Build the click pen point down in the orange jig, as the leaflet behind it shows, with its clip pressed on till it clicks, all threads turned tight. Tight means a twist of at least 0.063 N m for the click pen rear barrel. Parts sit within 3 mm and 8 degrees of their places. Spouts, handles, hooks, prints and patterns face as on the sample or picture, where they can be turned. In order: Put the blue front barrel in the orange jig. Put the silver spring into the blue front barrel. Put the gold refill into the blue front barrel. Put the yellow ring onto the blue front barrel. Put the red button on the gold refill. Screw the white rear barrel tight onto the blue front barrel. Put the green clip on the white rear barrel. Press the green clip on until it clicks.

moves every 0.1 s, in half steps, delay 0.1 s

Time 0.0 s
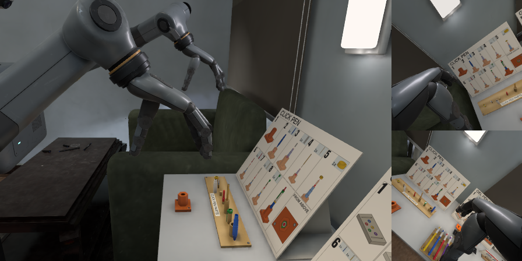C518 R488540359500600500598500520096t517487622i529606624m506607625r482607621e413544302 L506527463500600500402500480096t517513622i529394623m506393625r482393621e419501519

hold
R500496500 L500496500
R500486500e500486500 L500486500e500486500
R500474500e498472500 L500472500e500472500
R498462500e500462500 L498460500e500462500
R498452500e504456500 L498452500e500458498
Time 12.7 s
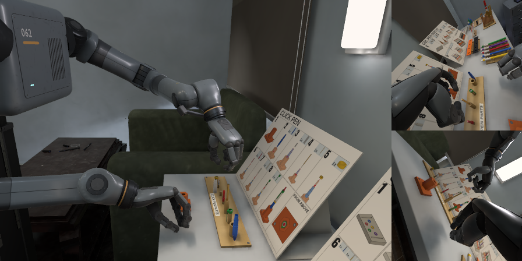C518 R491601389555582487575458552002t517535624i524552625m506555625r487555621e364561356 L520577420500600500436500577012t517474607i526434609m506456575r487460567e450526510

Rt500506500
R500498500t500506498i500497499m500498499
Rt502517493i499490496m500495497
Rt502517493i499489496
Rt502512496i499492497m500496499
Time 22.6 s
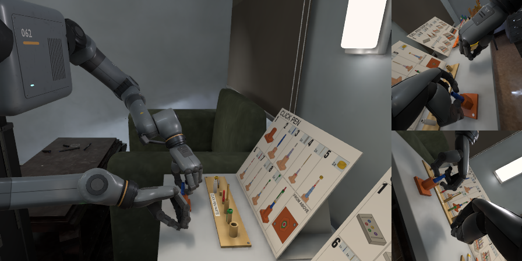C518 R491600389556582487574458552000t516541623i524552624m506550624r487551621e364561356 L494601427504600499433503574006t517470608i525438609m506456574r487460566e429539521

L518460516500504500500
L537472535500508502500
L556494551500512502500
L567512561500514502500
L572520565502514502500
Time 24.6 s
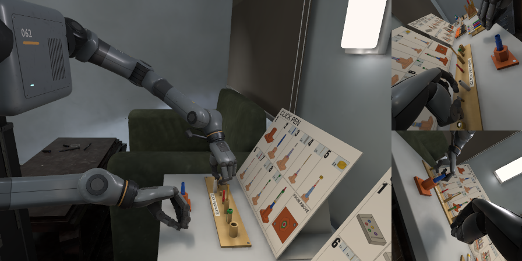C518 R491600389556582487574458552000t516541623i524552624m506550624r487551621e364561356 L522607453500600500450500587006t517469608i525438609m506456574r487460566e444523520

hold
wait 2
Lt500495500i500505500
hold
Li500505500
Lt500497500i500505500
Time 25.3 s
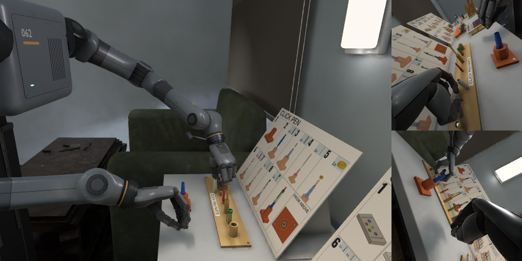C518 R491600389556582487574458552000t516541623i524552624m506550624r487551621e364561356 L522608453500600500450500587001t517466608i525441609m506456574r487460566e444524520

Li500505500
Lt500497500i500505500
Lt500500499i500501499
Lt501498498i500502498m500500499r500500499
Lt501495497i500504497m500500497r500500497
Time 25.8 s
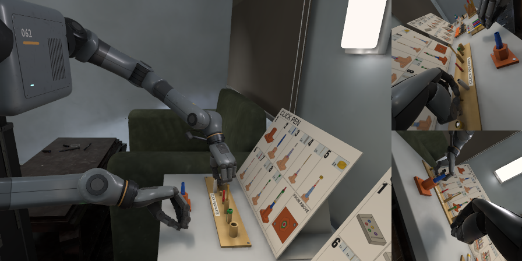C518 R491600389556582487574458552000t516541623i524552624m506550624r487551621e364561356 L522608453500600500450500587000t517464608i525446610m506456574r487460566e444524520

Lt501494497i500505497
Li500505497m500500497r500500497
Lm500500497r500500497
L500494500m500500497r500500497e506490501
L500484500m500500497r500500497
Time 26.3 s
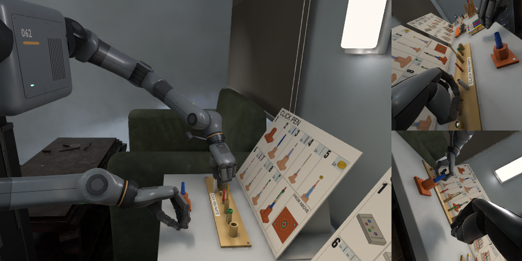C518 R491600389556582487574458552000t516541623i524552624m506550624r487551621e364561356 L522608453500600500450500587000t517463607i524447608m506456570r487460562e444524520

L495474497m500500497r500500497
L493464493500502500500
L479458483500508498500m500500497r500499498
L461456463498520498500
L442460449496528499500
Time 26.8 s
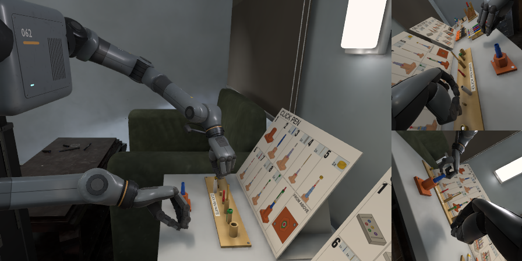C518 R491600389556582487574458552000t516541623i524552624m506550624r487551621e364561356 L520600451501600500452501588000t517463607i524447608m506456566r487460558e443520523

L435466440495530497500m500499498r500499499
L431472437495532497500
L431472437496532499500
L435476440496530499500
L440482444494528499500
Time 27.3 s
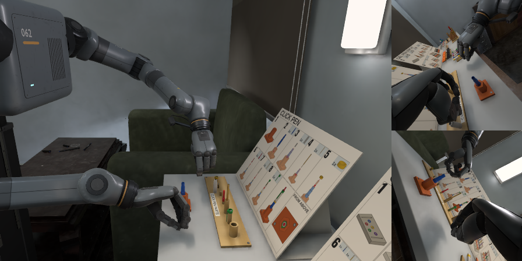C518 R491600389556582487574458552000t516541623i524552624m506550624r487551621e364561356 L503591435503600495479505598000t517463607i524447608m506455563r487458557e442517525

L454496458496522499500
L475514477498512498500
L491520491
hold
hold
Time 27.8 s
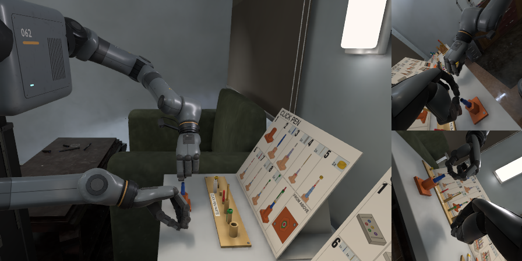C518 R491600389556582487574458552000t516541623i524552624m506550624r487551621e364561356 L493591426503600492495508600000t517463607i524447608m506455563r487458557e443520523

hold
L500504500
L500508502
hold
hold
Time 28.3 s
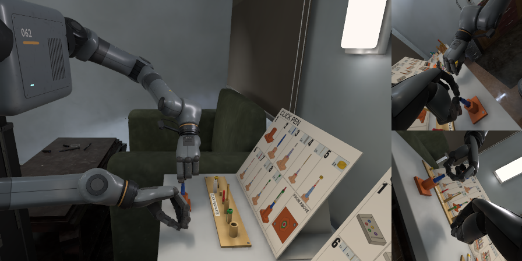C518 R491600389556582487574458552000t516541623i524552624m506550624r487551621e364561356 L493593426503600492495508600000t517463607i524447608m506455563r487458557e443520523

hold
L498500500
hold
L500502502
hold
L500502500
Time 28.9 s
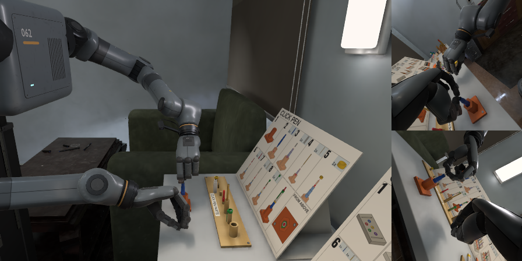C518 R491600389556582487574458552000t516541623i524552624m506550624r487551621e364561356 L493593427503600492495508600000t517463607i524447608m506455563r487458557e443520523

L500502498
L500504500
hold
hold
hold
L498504500e504494499
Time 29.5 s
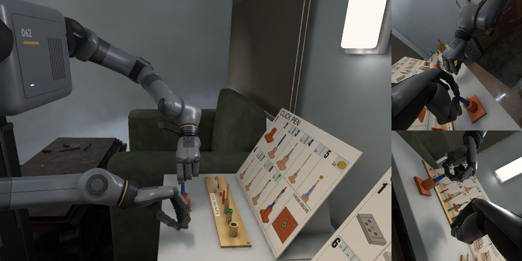C518 R491600389556582487574458552000t516541623i524552624m506550624r487551621e364561356 L493594426503600492495508600000t517463607i524447608m506455563r487458557e443521523

L498506500
hold
hold
Lt502496499i500504498r500499500
Lt501499499i500501499
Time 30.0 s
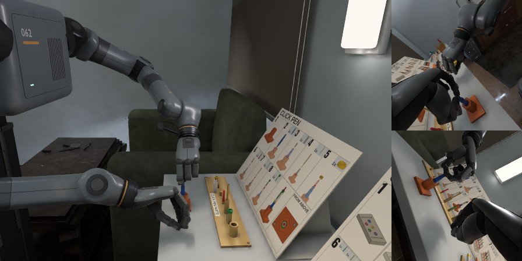C518 R491600389556582487574458552000t516541623i524552624m506550624r487551621e364561356 L493594427503600492495508600000t517463607i524447608m506455563r487458557e443520523

Lt500501500i500499500r500501500
Lt500502500i500499500r500501500
Lt500502500i500498500
Lt500503500i500498500
Lt500506500i501493500m500500502r500500502
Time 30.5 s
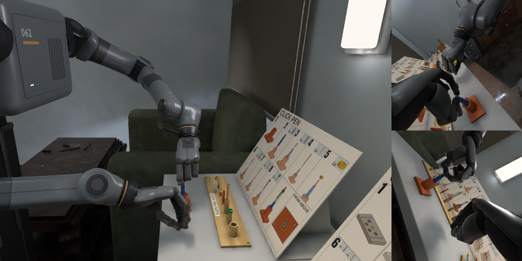C518 R491600389556582487574458552000t516541623i524552624m506550624r487551621e364561356 L493594427503600492495508600000t517465607i525445609m506455563r487458557e443520523

Lt500508501m500500506r500501505
Lt500504501m500502507r500502506
Lt500500501i500498500m500501507r500501506
Lm500500505r500500505
Lm500499504
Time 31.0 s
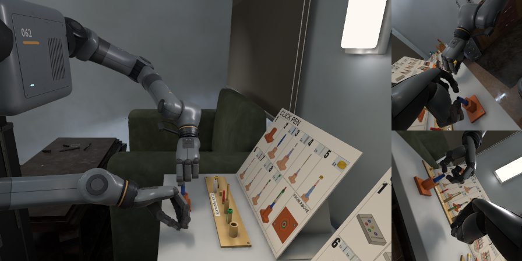C518 R491600389556582487574458552000t516541623i524552624m506550624r487551621e364561356 L493594427503600492495508600007t517471608i525438609m506457571r487460564e443520523

hold
Lr500500501
L502498500m500500501
L516490496502496500500
L533480491502490502500
L554476482503482504500
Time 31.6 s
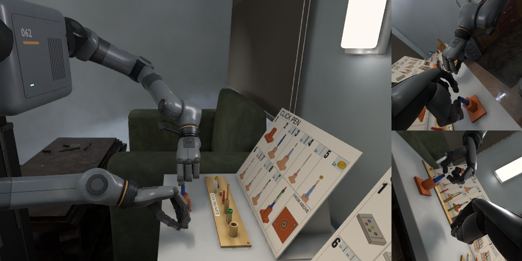C518 R491600389556582487574458552000t516541623i524552624m506550624r487551621e364561356 L494593426504600492494508600006t517470608i525438609m506456575r487460567e444520522

L574476478505474503500
L583476474506472503500
L585476474506472503500
L582478477505472503500
L574484480504474501500
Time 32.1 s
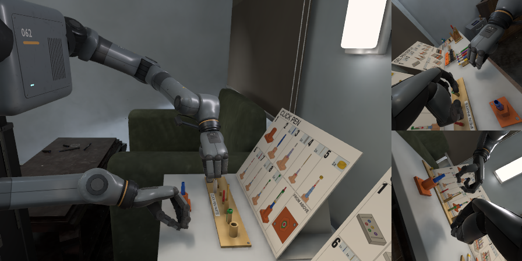C518 R491600389556582487574458552000t516541623i524552624m506550624r487551621e364561356 L513587421501600498472503596006t517470608i525438609m506456575r487460567e452519512

L550502485504482501500
L527518492502492500500
L508516499
L502506500500498498500
L500500500
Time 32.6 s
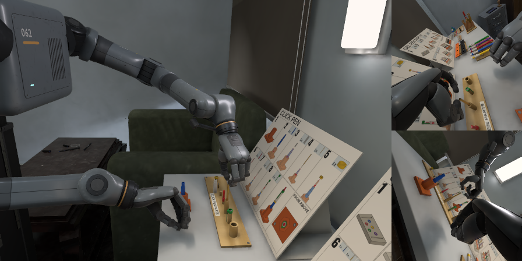C518 R491601389556582487574458552000t516541623i524552624m506550624r487551621e364561356 L525588417500600500459499591006t517470608i525438609m506456575r487460567e457520503

L498500500500500500500
hold
L500502500
L500510500
L500520500
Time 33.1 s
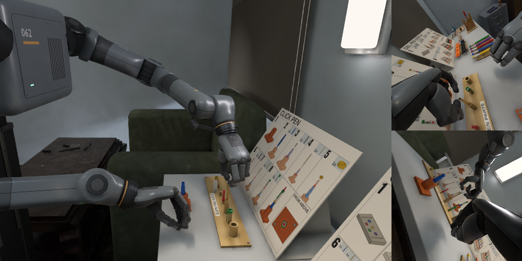C518 R491600389556582487574458552000t516541623i524552624m506550624r487551621e364561356 L525588417500600500458500591006t517470608i525438609m506456575r487460567e457520503

L500526500
L500526502
L500516500
hold
hold
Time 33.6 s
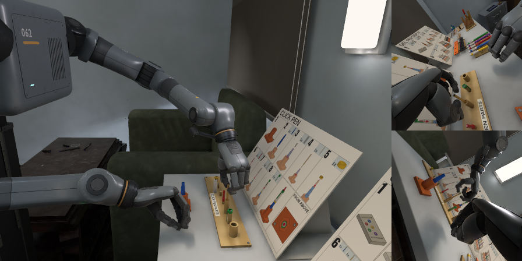C518 R491600389556582487574458552000t516541623i524552624m506550624r487551621e364561356 L525594417500600500458500591006t517470608i525438609m506456575r487460567e456523501

hold
Lt500495500i499504501
hold
Li499505500
Lt500497500i499506500
Li499506500
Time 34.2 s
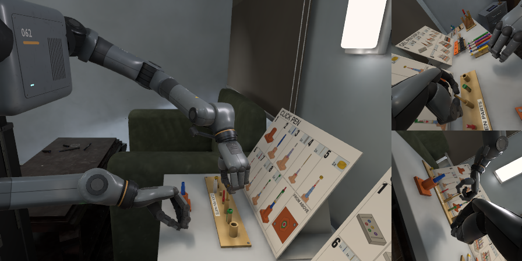C518 R491600389556582487574458552000t516541623i524552624m506550624r487551621e364561356 L525594417500600500458500591000t517465608i525443609m506456575r487460567e456523501

Lt500497500i499506500
Lt501500499i500502499
Lt501497497i500503497m500500498r500500499
Lt502494496i500505495m500500497r500500497
Lt501493496i499506495m500500497
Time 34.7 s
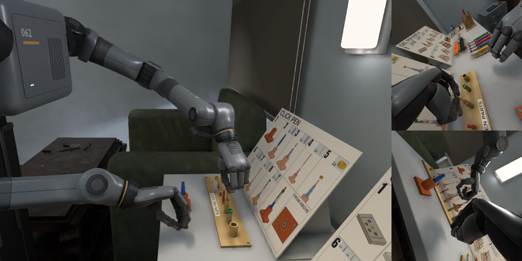C518 R491600389556582487574458552000t516541623i524552624m506550624r487551621e364561356 L525594417500600500458500591000t517464607i524447609m506456574r487460566e456523501

Lt501493497i499506496m500500497r500500497
Lm500500497r500500497
L500490500t501496498i499504498m500500497r500500497
L500474500t501498499i500503499m500500497r500500497
L500460500m500500497r500500497e504478514
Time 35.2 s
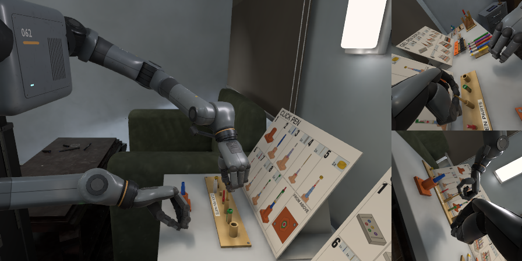C518 R491600389556582487574458552000t516541623i524552624m506550624r487551621e364561356 L525592417500600500458500591000t516463607i524447608m506456569r487460561e456523502

L498456500m500500497r500499498e506474513
L494456503
L490454503
L469456510498504500500
L438462519496506499500
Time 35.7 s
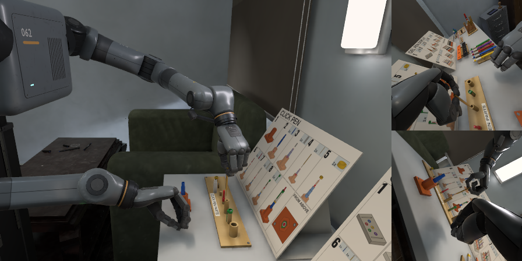C518 R491601389556582487574458552000t516541623i524552624m506550624r487551621e364561356 L523580418500600500458500591000t517464607i524447609m506456566r487459559e457517506

L415468524494506497500t502497499r500499500
L405470525492508499500t502496499r500499499
L407474525494508499500t502495499i500504498m500499499
L413480524494506499500t501494498i500505497m500499498r500499499
L432492520496506499500i499506496r500499499
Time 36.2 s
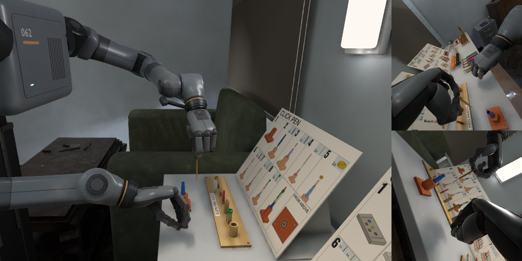C518 R491600389556582487574458552000t516541623i524552624m506550624r487551621e364561356 L500572424503600494464507593000t517464607i524447609m506455565r487458558e446514523

L461514511498504500500t501493497
L484522504t502493497r500500499
Li499507496
hold
hold
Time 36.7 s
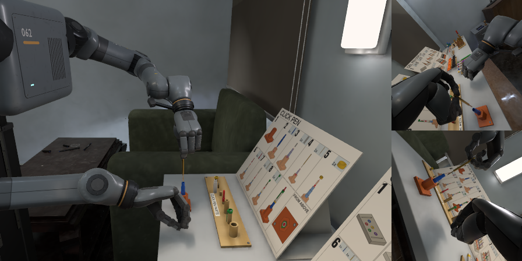C518 R491600389556582487574458552000t516541623i524552624m506550624r487551621e364561356 L493574426503600492466508594000t516463607i524447609m506455564r486457557e439514529

hold
L501508504500500502500
L503516508501500504500e502494502
L503520506
L500520502
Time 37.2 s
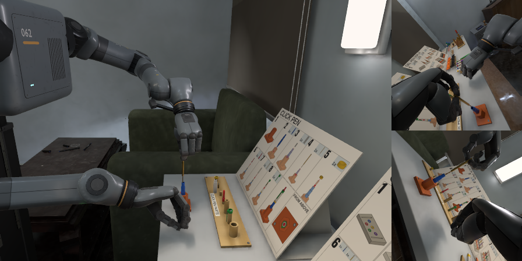C518 R491600389556582487574458552000t516541623i524552624m506550624r487551621e364561356 L493576427501600493466507594000t516463607i524447609m506455564r486457556e439514529

L498522498
L500520500
L502512500
L500504500
hold
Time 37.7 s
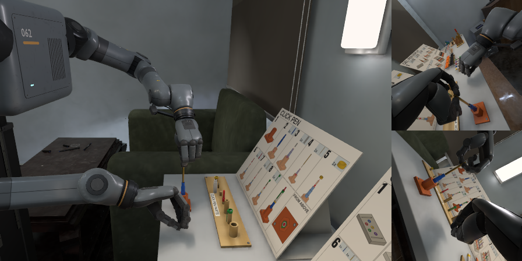C518 R491600389556582487574458552000t516541623i524552624m506550624r487551621e364561356 L493580427501600493466507594000t516463607i524447609m506455564r486457556e439516528

hold
L500500500
L500502502
hold
L500502500
hold
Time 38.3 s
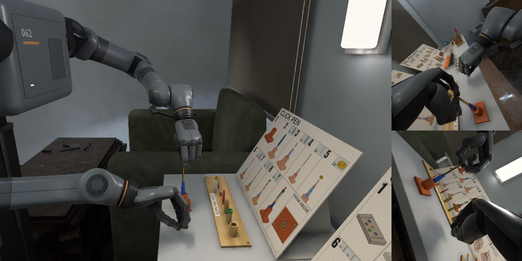C518 R491600389556582487574458552000t516541623i524552624m506550624r487551621e364561356 L493581428501600493466507594000t516463607i524447609m506455564r486457556e439516528

L500502500
L500504500
hold
hold
hold
L500512498
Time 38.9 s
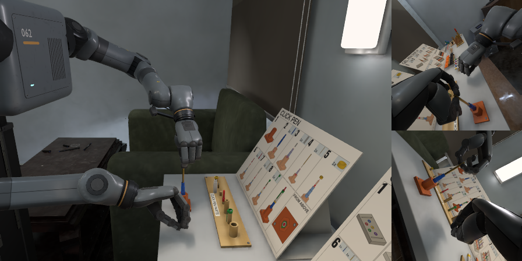C518 R491600389556582487574458552000t516541623i524552624m506550624r487551621e364561356 L493581428501600493466507594000t516463607i524447609m506455564r486457556e439517528

L500522498
L500526498
L500524500
L500524500500500498500
L500526500
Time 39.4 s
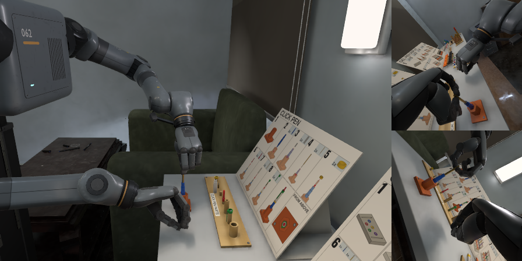C518 R491600389556582487574458552000t516541623i524552624m506550624r487551621e364561356 L493587427501600493466507594000t516463607i524447609m506455564r486457556e439519527

L500526498
L500522498
hold
L498504500
hold
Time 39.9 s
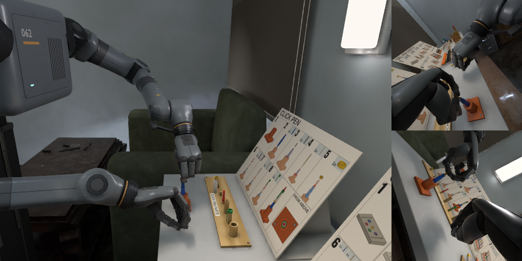C518 R491600389556582487574458552000t516541623i524552624m506550624r487551621e364561356 L493592427502600493466507594000t516463607i524447609m506455564r486457556e439522526

hold
Lt502494498i499506497
Lt501498499i500502499
Lt500501500i500499500
Lt500502500i500498500
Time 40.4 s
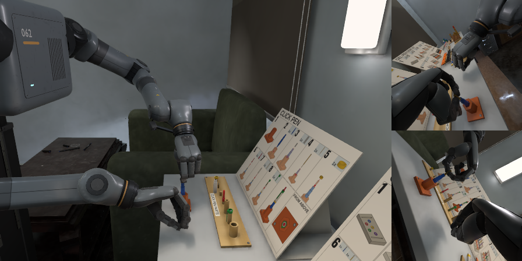C518 R491600389556582487574458552000t516541623i524552624m506550624r487551621e364561356 L493593427502600493466508594000t516464607i524447609m506455564r486457556e438522526

Lt500502500i500498500
Lt500503500i500498500
Lt501505500i501493500m500500502r500501502
Lt501506500i501491500m500501505r500501505
Lt501504500m500502507r500503506
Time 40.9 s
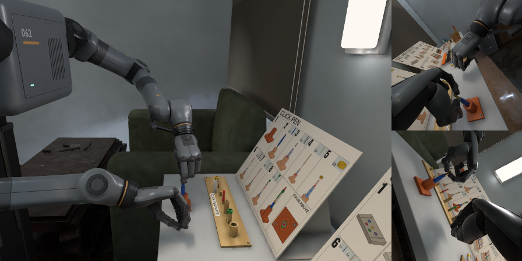C518 R491600389556582487574458552000t516541623i524552624m506550624r487551621e364561356 L493592427502600493466508594004t517468607i525441609m506455565r487458558e438522526

Lm500501507r500502506
Lm500500506r500501505
hold
Lr500500502
Lm500500501
L500496500r500500501
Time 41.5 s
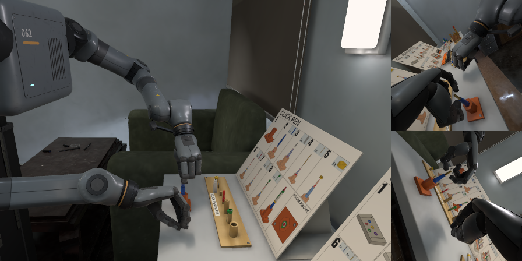C518 R491600389556582487574458552000t516541623i524552624m506550624r487551621e364561356 L493592427502600493466508594009t517471607i525436609m506456574r487460566e438522526

L502480502
L505466507
L522480529502498500500
L542502555502496500500
L552518567502496502500
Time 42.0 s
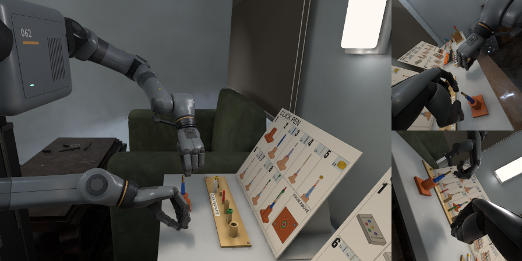C518 R491600389556582487574458552000t516541623i524552624m506550624r487551621e364561356 L496588431502600493465507594009t517471607i526436609m506456575r487460567e439519527

L554526571504496501500
L554528569504494501500
L554528571504494501500
L552528571504496501500
L552530569506496501500
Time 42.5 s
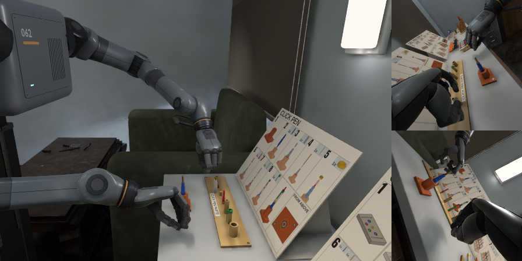C518 R491600389556582487574458552000t516541623i524552624m506550624r487551621e364561356 L511595451500600496461503592009t517471607i526436609m506456575r487460567e439515528

L549534564506494499500
L542538553504494499500
L525538535
L510534515e508512487
L503520504
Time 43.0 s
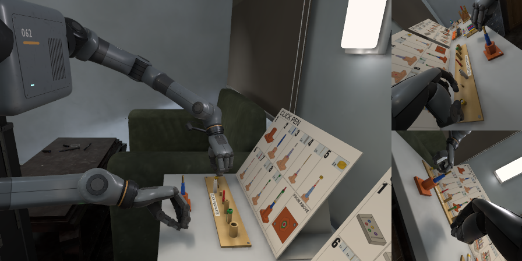C518 R491600389556582487574458552000t516541623i524552624m506550624r487551621e364561356 L521605465500600499458500591009t517471607i526436609m506456575r487460567e441519525

hold
hold
hold
hold
L500510502
L498520502
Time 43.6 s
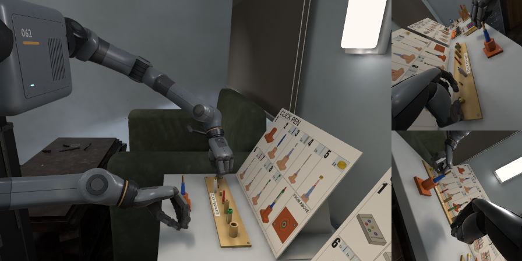C518 R491600389556582487574458552000t516541623i524552624m506550624r487551621e364561356 L521607465500600500458500591009t517471607i526436609m506456575r487460567e442520524

L498516500
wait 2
Lt500498500i500503500
Lt500495500i499505500
Lt500496500i499505500
Li499505500
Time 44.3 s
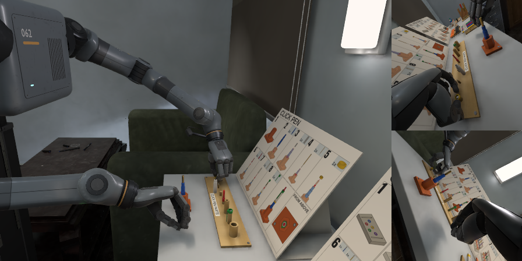C518 R491600389556582487574458552000t516541623i524552624m506550624r487551621e364561356 L521610465500600500458500591005t517470607i525439609m506456575r487460567e442521523

Lt500498500i499505500
Ri500498500 Lt500501500i500501499
Lt500500499i500502498
Ri500498499 Lt501498498i500503497m500500497r500500498
Li500503499r500500497
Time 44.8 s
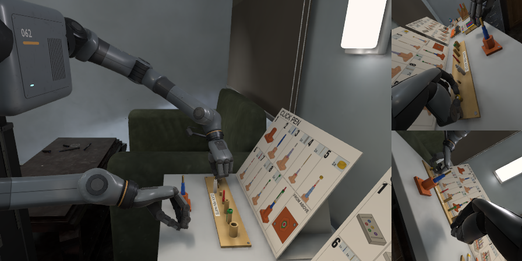C518 R491600389556582487574458552000t517541623i524552625m506550624r487551621e364561356 L521609465500600500458500591002t517468607i525443609m506456575r487460567e442521523

Lt501497499i500504499m500500497
L500498500i500503499m500500497r500500497
L498486498t500498500i500503499m500500497r500500497
L495472495500502500500m500500497
L485460478500508500500r500499498
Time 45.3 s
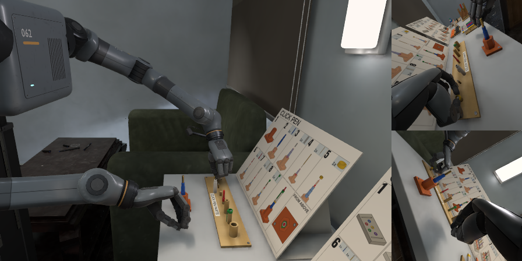C518 R491600389556582487574458552000t517541623i524552625m506550624r487551621e364561356 L521608465500600500458500591001t517468607i525444609m506456570r487460562e442520524

L470454460500512500500
L455452442500516500500
L448456431500520500500
L445458425500522500500e508482501
L445458425500522502500
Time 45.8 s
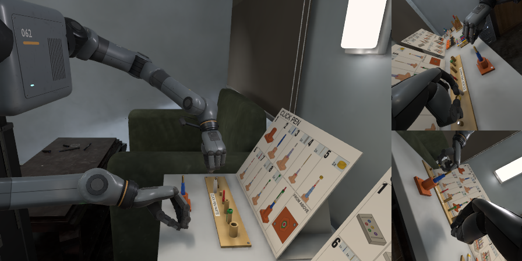C518 R491600389556582487574458552000t517541623i524552625m506550624r487551621e364561356 L512597453500600500469500595001t517468608i525445609m506456568r487459560e441516527

L445460425500522502500
Ri500497499 L443462425500522500500
L446464429500520500500
L453472438500518500500
L470496458498512500500
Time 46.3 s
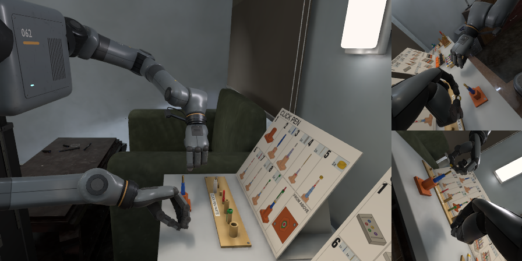C518 R491600389556582487574458552000t517541623i524552624m506550624r487551621e364561356 L497586433500600500489500599001t517468608i525445609m506456568r487459560e445513525

L485516480498506502500
L495516495
hold
hold
L500500500
